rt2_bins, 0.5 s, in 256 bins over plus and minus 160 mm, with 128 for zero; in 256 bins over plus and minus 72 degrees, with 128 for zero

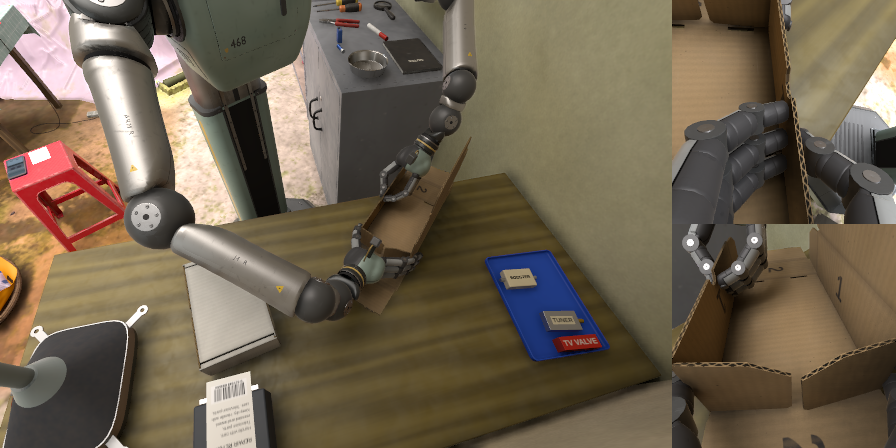R 548 0 36, -17 92 -35, 98 18 0, 126, tips 0 -74 144, 23 87 138, 0 86 138, -23 85 141. L 457 119 44, -4 -70 -71, -99 -8 13, 0, tips 0 12 144, 23 -5 145, 0 -3 145, -23 -3 144. Base. Camera 732 -359 674, -40 40 -82, 69 73 2

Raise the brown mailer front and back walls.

0 129 127 124 128 128 128 0 128 128 128 128 129 127 128 127 128 128 128 128 128 134 136 128 128 128 246 128 138 131 128 123 129 128 121 129 128 123 129 128 128 128
